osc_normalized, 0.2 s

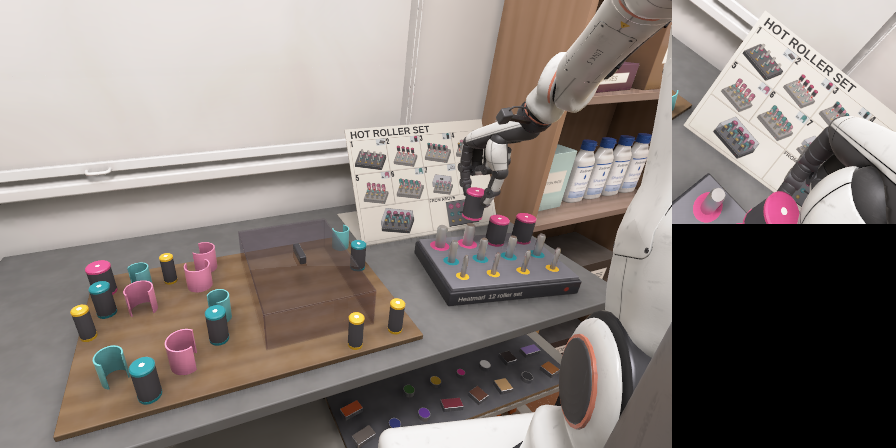R 663 -146 178, -1 2 -100, 97 26 0, 23, tips 22 36 176, 22 96 178, 9 64 89, -14 60 80, -31 59 73. Base. Camera -115 283 540, 87 -12 -47, -13 -99 2

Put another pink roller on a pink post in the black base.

[0.002, -0.024, -0.043, 0.000, 0.000, 0.000, 0.89, 0.000, 0.000, 0.000, 0.000, 0.000, 0.000, 0.000, 0.000, 0.000, 0.000, 0.000, 0.000, 0.000, 0.000, 0.000, 0.000, 0.000, 0.000]
